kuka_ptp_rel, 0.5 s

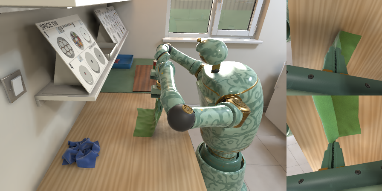R joints 132 34 -88 119 -107 114 -42, 445 -106 178, 7 0 -100, 100 1 7, 2. L joints 123 35 -78 120 152 -126 43, 442 120 178, 6 0 -100, 100 1 6, 2. Torso joints 150. Base. Camera 513 913 676, 2 -88 -47, -100 -3 2

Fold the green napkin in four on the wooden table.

R: PTP_REL {A1 -2.25, A2 0.26, A3 0.38, A4 2.49, A5 1.22, A6 -0.65, A7 2.54}
R: GRIP(3.5)
L: PTP_REL {A1 -1.39, A2 0.65, A3 -0.63, A4 3.01, A5 -0.01, A6 2.12, A7 1.01}
L: GRIP(2.5)
